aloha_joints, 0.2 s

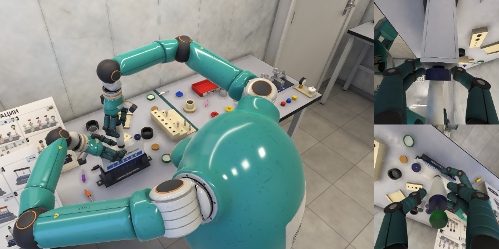R joints 108 33 -72 91 101 -93 -23, 428 30 241, 1 0 -100, -25 97 0, 40, tips 0 -29 146, 12 28 147, -12 29 147. L joints 70 55 -59 94 -57 65 21, 432 46 144, -26 -72 -65, 94 -34 0, 45, tips 0 32 146, 12 -30 147, -12 -30 147. Torso joints 473. Base. Camera -146 509 924, 38 -63 -67, -84 -55 4
[1.221, 0.953, -1.029, 1.644, -1.002, 1.143, 0.370, 0.36, 0.000, 0.032, 0.146, 0.012, -0.030, 0.147, -0.012, -0.030, 0.147, 1.883, 0.572, -1.253, 1.587, 1.755, -1.624, -0.399, 0.32, 0.000, -0.029, 0.146, 0.012, 0.028, 0.147, -0.012, 0.029, 0.147, 0.473, 0.000, 0.000, 0.000]

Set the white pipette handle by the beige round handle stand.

[1.221, 0.953, -1.029, 1.644, -1.002, 1.143, 0.370, 0.28, 0.000, 0.026, 0.146, 0.012, -0.025, 0.147, -0.012, -0.025, 0.147, 1.883, 0.572, -1.253, 1.587, 1.755, -1.624, -0.399, 0.24, 0.000, -0.025, 0.146, 0.012, 0.022, 0.147, -0.012, 0.024, 0.147, 0.473, 0.000, 0.000, 0.000]
